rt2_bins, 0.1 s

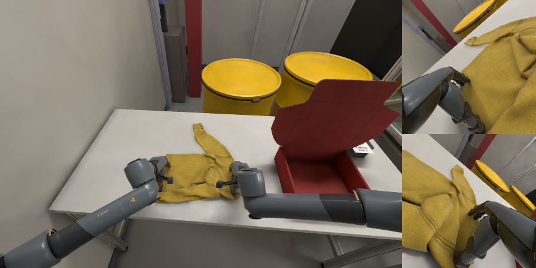R 510 -82 16, 2 1 -100, 100 3 2, 96, tips 17 -9 122, 29 104 124, 6 105 124, -18 104 121. L 499 211 16, 0 -1 -100, -100 -3 0, 96, tips 17 10 123, 29 -101 125, 6 -105 124, -18 -104 121. Base. Head 7 46. Camera 129 9 669, 69 8 -72, 12 -99 0

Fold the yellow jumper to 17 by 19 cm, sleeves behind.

0 128 127 128 128 128 128 11 128 128 128 128 128 128 128 128 128 128 128 128 129 130 128 128 128 128 0 128 128 128 128 128 128 128 128 128 128 128 128 128 128 128 128 128
